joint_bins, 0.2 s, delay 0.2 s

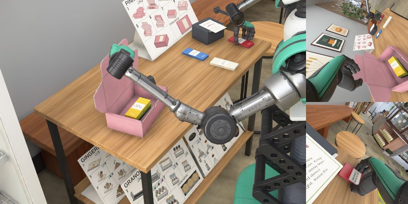R joints 73 100 -93 118 56 -92 145, 281 -537 15, 0 0 -100, -48 -88 0, 46, tips 16 18 124, 21 79 125, 4 79 125, -13 78 122, -27 77 109. L joints 66 28 -11 75 86 -89 -83, 639 189 292, 51 -34 -79, 15 94 -31, 22, tips 15 -28 124, 21 -65 125, 4 -65 125, -12 -67 122, -28 -68 109. Torso joints 206. Base. Camera 213 1254 1040, 22 -75 -62, -97 -24 -6

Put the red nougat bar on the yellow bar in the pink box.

132 135 136 135 132 120 122 78 128 128 128 128 128 128 128 128 128 128 128 128 128 128 128 129 128 129 128 130 127 127 59 128 128 128 128 128 128 128 128 128 128 128 128 128 128 128 128 128 128 128
